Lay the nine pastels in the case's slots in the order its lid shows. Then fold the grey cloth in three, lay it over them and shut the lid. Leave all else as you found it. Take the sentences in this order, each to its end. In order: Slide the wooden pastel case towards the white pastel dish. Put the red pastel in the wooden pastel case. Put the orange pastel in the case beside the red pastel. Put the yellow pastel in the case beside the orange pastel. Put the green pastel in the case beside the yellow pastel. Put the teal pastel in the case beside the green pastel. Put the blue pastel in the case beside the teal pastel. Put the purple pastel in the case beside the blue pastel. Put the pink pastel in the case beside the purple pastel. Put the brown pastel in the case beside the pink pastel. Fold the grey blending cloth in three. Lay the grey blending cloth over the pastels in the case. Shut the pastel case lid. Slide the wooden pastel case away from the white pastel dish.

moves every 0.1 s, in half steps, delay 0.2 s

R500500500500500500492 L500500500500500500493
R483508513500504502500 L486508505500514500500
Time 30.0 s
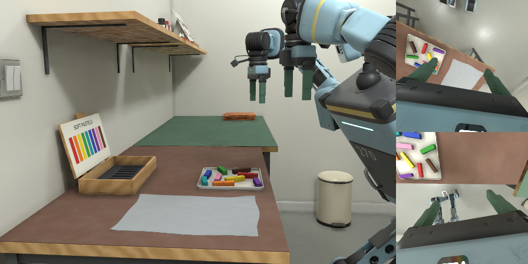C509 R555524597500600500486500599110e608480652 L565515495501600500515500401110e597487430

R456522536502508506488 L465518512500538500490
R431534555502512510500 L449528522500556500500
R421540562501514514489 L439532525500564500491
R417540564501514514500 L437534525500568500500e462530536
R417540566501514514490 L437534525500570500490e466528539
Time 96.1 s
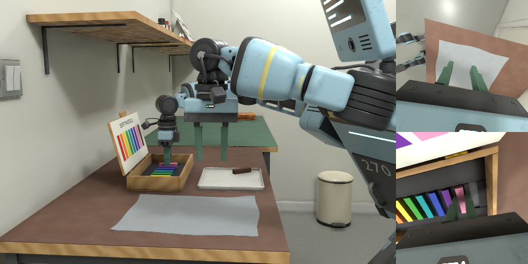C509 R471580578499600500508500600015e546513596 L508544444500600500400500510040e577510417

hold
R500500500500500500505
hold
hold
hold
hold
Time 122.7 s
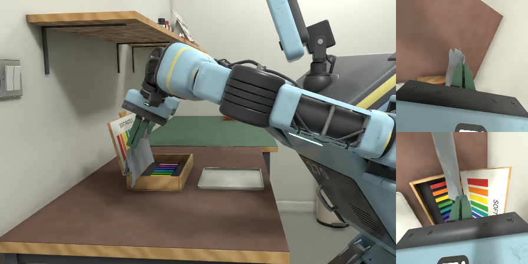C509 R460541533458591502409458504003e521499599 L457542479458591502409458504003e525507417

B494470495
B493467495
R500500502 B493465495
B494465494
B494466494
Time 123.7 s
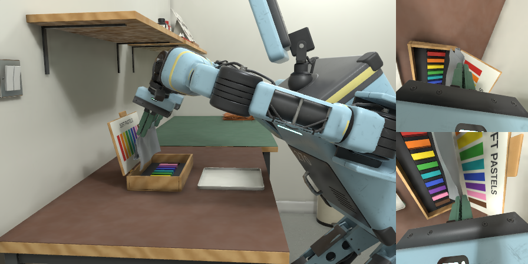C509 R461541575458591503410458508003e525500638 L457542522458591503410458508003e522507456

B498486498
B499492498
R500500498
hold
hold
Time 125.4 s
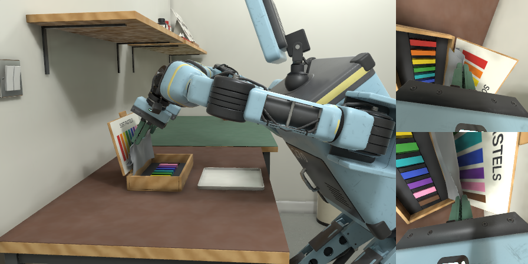C509 R454552583448585505415448507003e524504646 L450553530448586504415448507003e519514463

R540546496499500484500e496518504 L542544496499500484500e499510488
R550542496499500480500 L550542494499500482500
R556538495497500478500 L552538494497500480500
R556536495497500478500 L554538492497500478500
R552536496499500480500 L552536494499500478500
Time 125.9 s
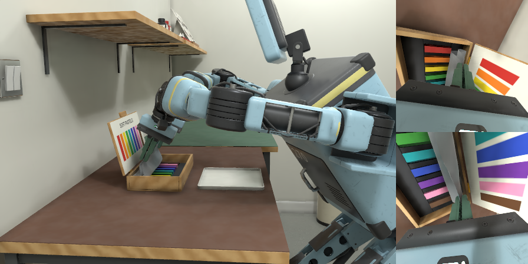C509 R466566582462593503408462508003e524508648 L461567529462592503408462508003e518519459

R546534496499500480500 L548534494499500480500
R542530496499500482500 L540530496497500482500
R536526498499500484500 L536528496497500484500
R530524497499500486500 L528522497499500486500
R516514499498500490495 L516512497
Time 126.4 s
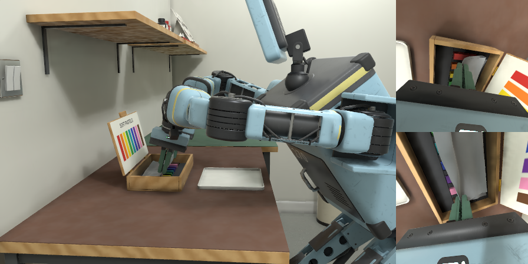C509 R478574581479598502403479508003e524510649 L474576528479598502403479508003e518524457

L506504498500500496500
Le500494502
hold
hold
hold
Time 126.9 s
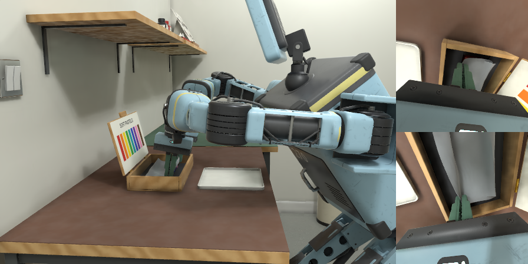C509 R480576581483599501402483508002e524510649 L476577528483599502402483508003e518524457

hold
R492500502500502500515 L490500500500500500514
R484498501500500500532 L482500501500500500531
R482498501 L480498503
R482496501e494508498 L484496503
R490494502e496504498 L490494502
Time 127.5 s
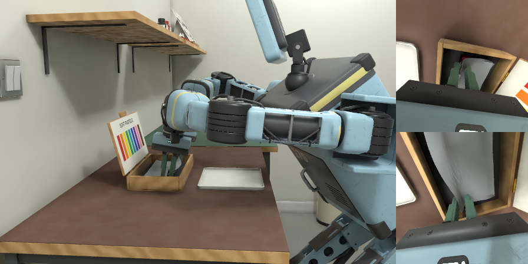C509 R477576581483599501402483508034e523510648 L473577528483599502402483508034e518524459

R496490502e500496498 L496490500
R498474500e504490500 L500472500
R498458498500500502500e504488498 L502454498
R492442492502502506500 L506442492
R483432485502500510506 L515440481498500498500
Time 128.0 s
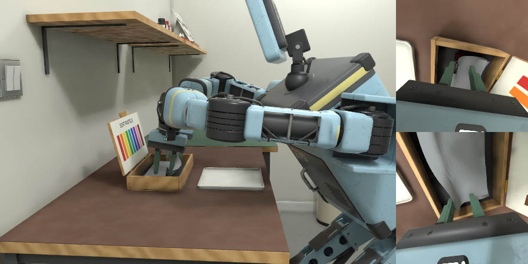C509 R476571581483599501402483508034e524509648 L471572528483599502402483508034e518521459

R465424470503500518500 L530444463498500494500
R452424460503500524505 L542454450498500492500
R444424451503500528500 L549460440498500490500e517474441
R440424451503500530505 L551464440498500490500
R440424451503500532500 L551462438498500490500
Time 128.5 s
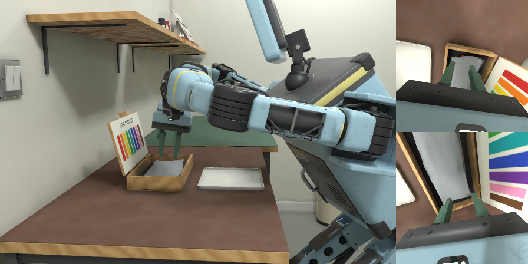C509 R468552574468595503406468508045e521499639 L479557519487599501401487508034e521514449

R440422451503500532505e484470451 L551462440498500490500
R440428453503500530500 L549462442498500490500
R440440457503500528500 L544462446498500490500
R441468471503500520500 L532468461498500490500
R449494486501500512500 L519474479e515478485
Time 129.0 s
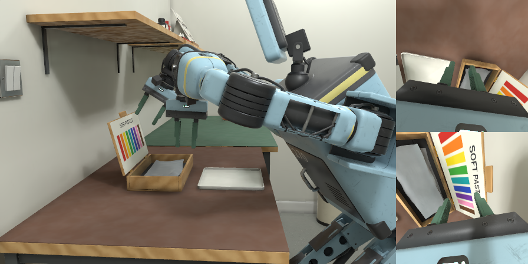C509 R451531560442582505419442507055e517490625 L493547503496600500400496509034e527510434

R468506497 L508486492e512476493
L502494498500500498500
hold
hold
hold
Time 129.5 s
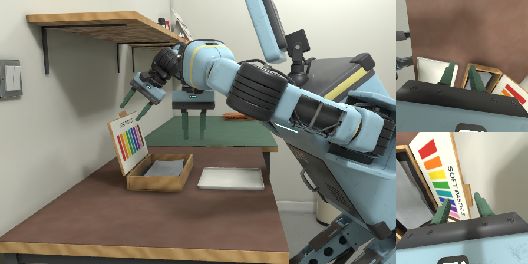C509 R442529557436577506424436507055e515490622 L497542499500600500400500509034e530506432

hold
hold
R486514503
R472528505
R472532505
R480526501e486522499
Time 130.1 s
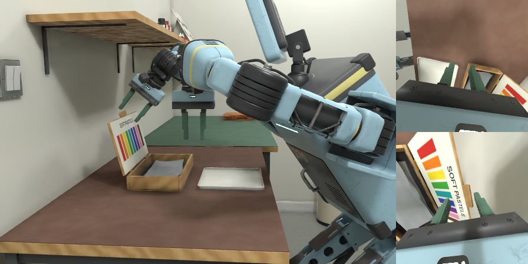C509 R440532558436577506423436507055e514492621 L497542499500600500400500509034e530506432

R490514500e492514502
R502504500e500504504
R520498499
R536494498500500500495
R550490494
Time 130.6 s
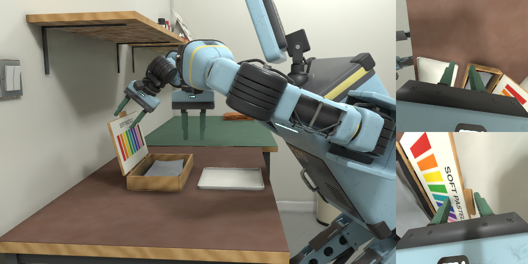C509 R438536558436577506424436507056e513494622 L497542499500600500400500509034e530506432

R560490495500500500488
R558486495
R554486494
R554492494e513490513
R558498495e511494513
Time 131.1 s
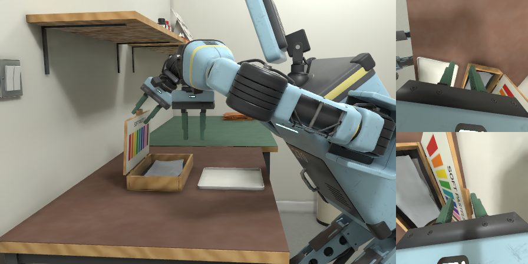C509 R453532557436576506424435507040e518490625 L497542499500600500400500509034e530506432

R560510495e510494510
R562520493e508494508
R562534495
R562548495
R560558495500500498500
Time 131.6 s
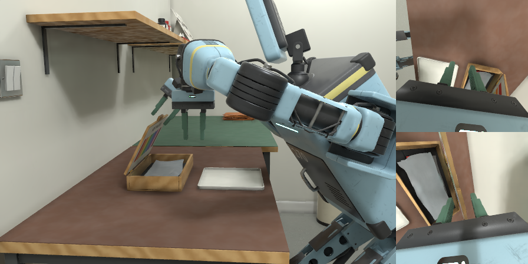C509 R470536555435576506424435507040e520488628 L497542499500600500400500509034e530506432

R556564495
R548568496e482518489
R540570496e477522487
R530566497e477520483
R522560497e471534487
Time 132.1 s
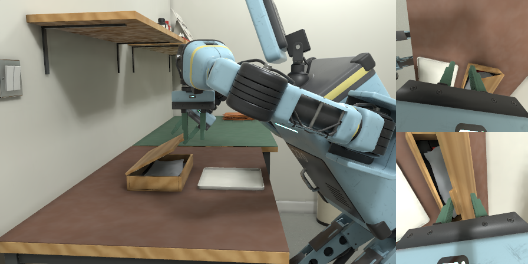C509 R484554554436576506424435507040e517491625 L497542499500600500400500509034e530506432

R514552499e470544493
R508542498e476538495
R504532500
R504522500
R502516500e492514500
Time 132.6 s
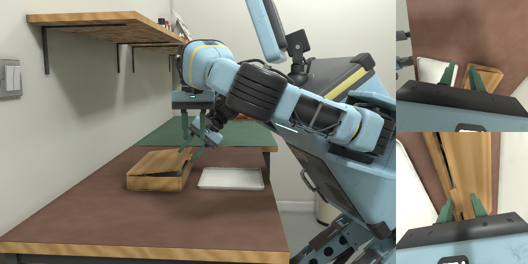C509 R488567554436576506424435507040e510500622 L497542499500600500400500509034e530506432

R500510500e492520504
R500506500e492522506
R500506500e494518504
R500504498e496508502
R500504500e498504502
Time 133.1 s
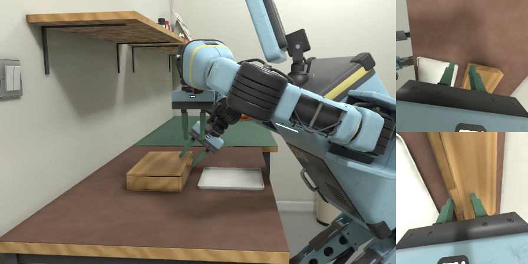C509 R489570554436576506424436507040e508505623 L497542499500600500400500509034e530506432

hold
R500504500
R500504500
R500504500
R500504500
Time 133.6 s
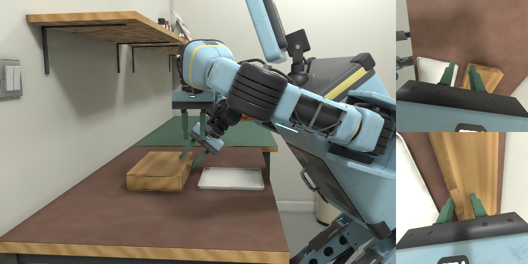C509 R488571554436576506424435507040e508506622 L497542499500600500400500509034e530506432

hold
R500502500
R500504500
hold
R500502500
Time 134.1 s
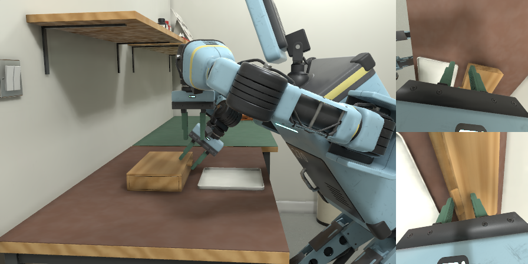C509 R488572554436576506424435507040e507506622 L497542499500600500400500509034e530506432

hold
hold
R514492499498502500500
R528484497494508498513
R530486497480534493500
R524494501466560490524e492510490
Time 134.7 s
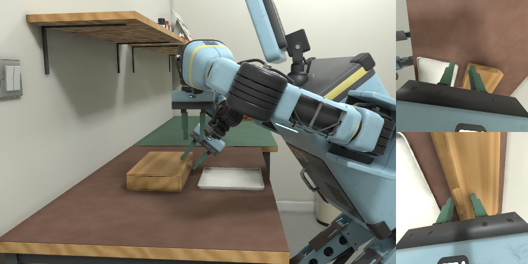C509 R492571553436577506424436510041e508505621 L497542499500600500400500509034e530506432

R520502501460572488500e490520496
R516506501461574486512e492522502
R514506499461572486500e496520508
R514508499458574488512e499518514
R512508499458574488500e503518520
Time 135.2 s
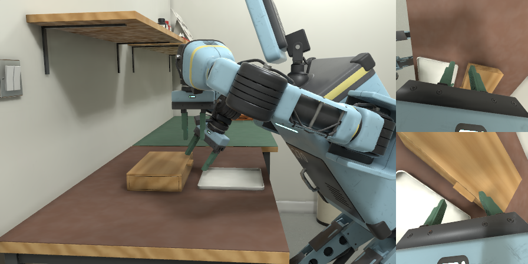C509 R497571553453587513445460574077e506509621 L497542499500600500400500509034e530506432

R510508496462568488500e503520522
R506506498476542493500e507496514
R502502500492514498500e512466505
Re512458497
Re512458495
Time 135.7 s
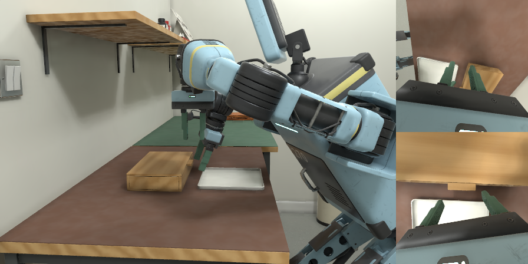C509 R499572553465593508485486598089e507509624 L497542499500600500400500509034e530506432

R498500500500500500511e514456493
R498506500488520495500e508490506
R496512498474544493500
R486520501476540493500
R476524503490518498500
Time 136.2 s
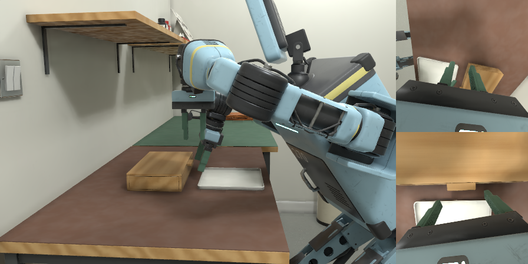C509 R498574553470595503505498600100e510504625 L497542499500600500400500509034e530506432

R472520503
R472508499
R468500499
R462500496e494512496
R444500491500500504500
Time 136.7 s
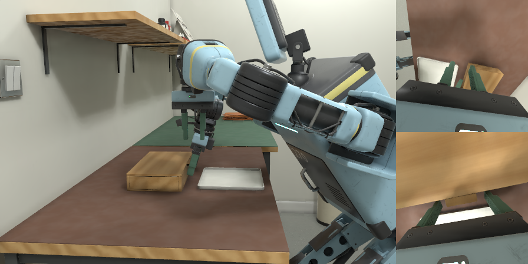C509 R491577553471596503509500600100e509507627 L497542499500600500400500509034e530506432

R431500487
R425498487500500504500
R423498486500500506500
R425500487502498506500e487512479
R425498485502498506500e481534479
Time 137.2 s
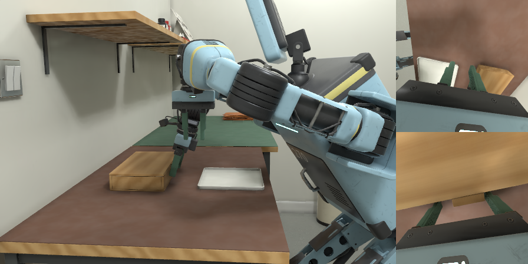C509 R475578550469595503509500600100e507509622 L497542499500600500400500509034e530506432

R431498485500498506500e477568487
R439498487500498506500e478596493
R458500496500498506500e486580495
hold
hold
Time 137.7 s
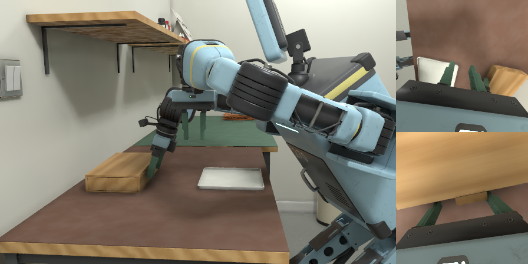C509 R460577547466594503509500600100e502526619 L497542499500600500400500509034e530506432

hold
R518498501
R540492506500500500503
R555476521500500494500
R562460535498500490500e520484543
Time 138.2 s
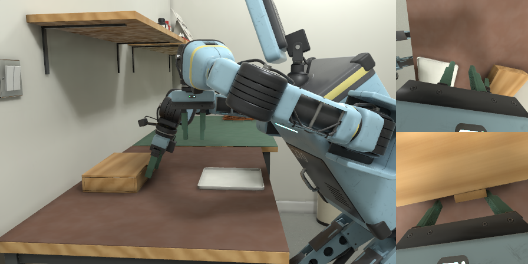C509 R465576548466594503509500600103e502526620 L497542499500600500400500509034e530506432

R562446547499500488500e526482551
R562440555499500484504e530476553
R562436555499500484500
R560434555499500484500e542456552
R559436557499500482500
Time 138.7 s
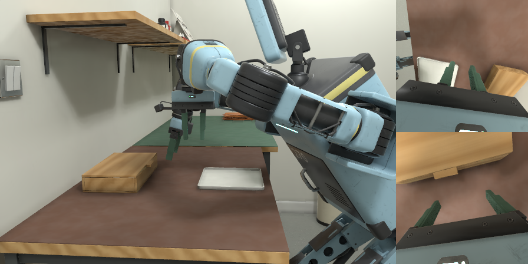C509 R481560562478597502509500600107e510519634 L497542499500600500400500509034e530506432

R560436555499500484503
R556442551501500484500e544468542
R548450544501500486500e541470534
R529470525
hold
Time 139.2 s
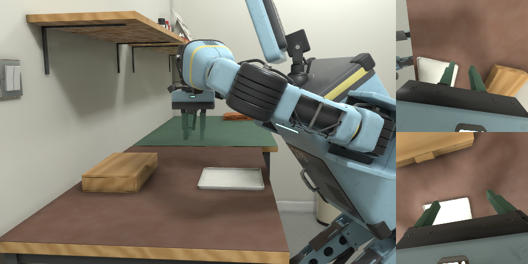C509 R495546575490599501509500600110e522510646 L497542499500600500400500509034e530506432

R500500500500500498500
hold
hold
hold
hold
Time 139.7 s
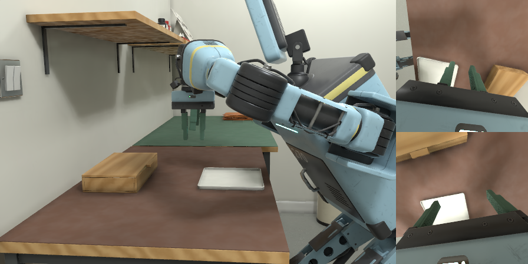C509 R496544576491600501508500600110e522510647 L497542499500600500400500509034e530506432

hold
hold
hold
hold
hold
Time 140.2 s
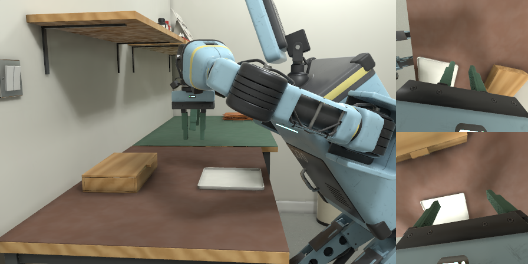C509 R496544576491600501508500600110e522510647 L497542499500600500400500509034e530506432

hold
hold
hold
hold
hold
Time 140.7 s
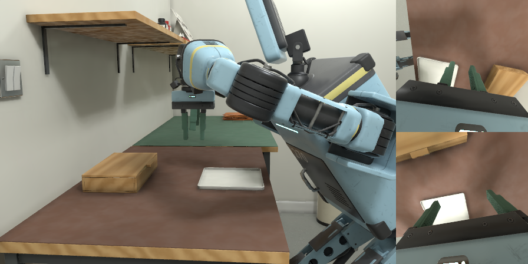C509 R496544576491600501508500600110e522510647 L497542499500600500400500509034e530506432

done
